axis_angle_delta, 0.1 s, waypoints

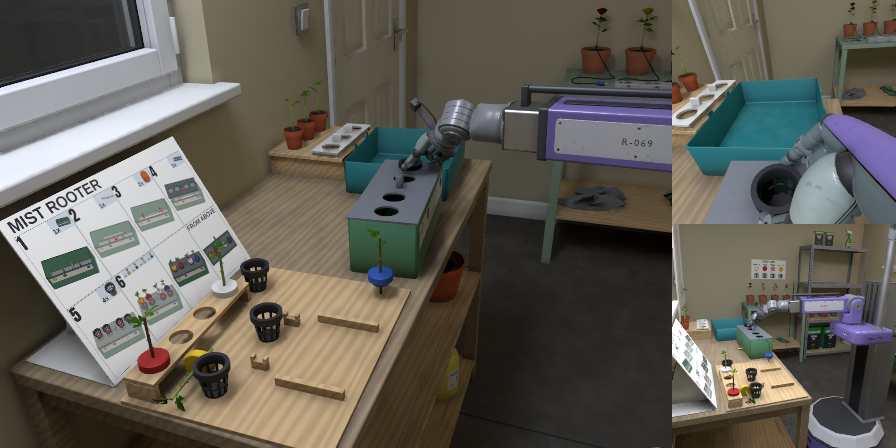R 695 -234 141, 67 -8 -74, -15 -99 -2, 27, tips 14 14 122, 16 79 123, 7 32 69, -8 29 64, -17 31 56. Camera 338 1007 616, 37 -82 -44, -92 -39 -5

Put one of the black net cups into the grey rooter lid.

position: -0.1 0.0 -0.1; rotation: 0.62 0.52 -0.59 0.9; gripper: 2.8; thumb: 0.0 -0.2 0.0; index: 0.0 0.0 0.0; middle: 0.0 0.0 0.0; ring: -0.1 0.0 0.0; little: 0.0 0.0 0.1
